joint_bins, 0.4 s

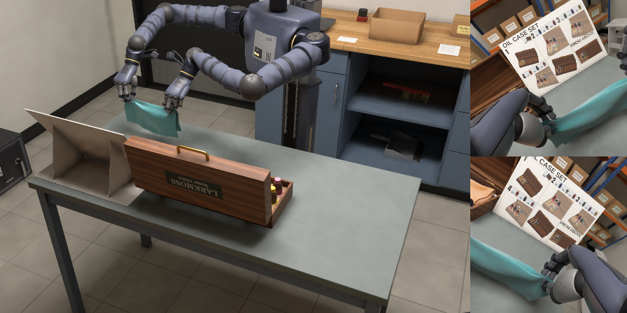R joints 91 60 -96 98 -101 48 -156, 603 -267 958, 1 7 -100, 94 34 3, 3, tips 16 41 123, 23 59 125, 6 58 124, -10 43 56, -22 42 51. L joints 81 5 -86 97 41 -99 111, 531 -85 958, 10 -17 -98, -94 -35 -4, 1, tips 17 -42 122, 23 -59 125, 6 -58 124, -10 -43 56, -22 -42 51. Torso joints 671. Base. Camera 1451 1393 1885, -53 -64 -56, -76 65 -1

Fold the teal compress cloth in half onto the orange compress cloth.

132 114 126 144 111 135 163 0 128 128 128 128 128 128 128 128 128 128 128 128 128 128 128 127 157 131 162 131 121 131 0 128 128 128 128 128 128 128 128 128 128 128 128 128 128 128 128 128 128 128
